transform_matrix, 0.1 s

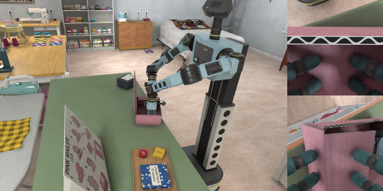R 406 -85 925, 19 58 -79, 24 75 61, 44, tips 19 -30 114, 19 30 114, -19 30 114, -19 -30 114. L 451 31 857, 0 0 -100, 31 95 0, 37, tips 19 26 111, 19 -26 111, -19 -26 111, -19 27 111. Base. Camera 874 1073 1655, -29 -82 -49, -95 31 4
right matrix: -0.951 0.243 0.191 0.406 0.309 0.751 0.583 -0.085 -0.001 0.614 -0.790 0.925; gripper: 0.044; thumb: 0.019 -0.030 0.114; index: 0.019 0.030 0.114; middle: -0.019 0.030 0.114; ring: -0.019 -0.030 0.114
left matrix: -0.950 0.312 0.002 0.451 0.312 0.950 0.000 0.031 -0.002 0.000 -1.000 0.857; gripper: 0.037; thumb: 0.019 0.026 0.111; index: 0.019 -0.026 0.111; middle: -0.019 -0.026 0.111; ring: -0.019 0.027 0.111
base: 0.000 0.000 0.000

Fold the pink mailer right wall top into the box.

right matrix: -0.951 0.282 0.126 0.409 0.309 0.866 0.394 -0.084 0.001 0.414 -0.910 0.916; thumb: 0.019 -0.031 0.114; index: 0.019 0.031 0.115; middle: -0.019 0.032 0.115
left matrix: -0.950 0.314 -0.001 0.451 0.314 0.950 -0.001 0.032 0.000 -0.001 -1.000 0.848; gripper: 0.042; thumb: 0.019 0.031 0.113; index: 0.019 -0.033 0.114; middle: -0.019 -0.030 0.113; ring: -0.019 0.030 0.113
